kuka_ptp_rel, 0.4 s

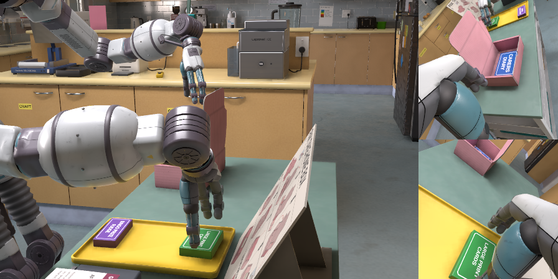R joints 40 39 -14 75 78 -88 -81, 676 -398 834, 5 2 -100, 13 99 2, 109, tips 21 -6 154, 30 123 155, 6 124 155. L joints 25 56 -10 116 83 -77 -38, 537 318 977, 0 0 -100, -41 91 0, 119, tips 21 13 152, 30 -130 153, 5 -130 155. Torso joints 540. Base. Camera 820 -1329 1269, -13 96 -26, 99 13 -2

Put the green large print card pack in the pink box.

R: PTP_REL {A1 -0.38, A2 -0.96, A3 -0.49, A4 -2.61, A5 -0.62, A6 1.51, A7 -2.40}
R: GRIP(110.4)
R: SET_thumb({thumb_x 0.0, thumb_y -2.3, thumb_z 0.1})
R: SET_index({index_x 0.0, index_y -0.8, index_z -0.7})
R: SET_middle({middle_x -1.0, middle_y 0.1, middle_z 0.3})
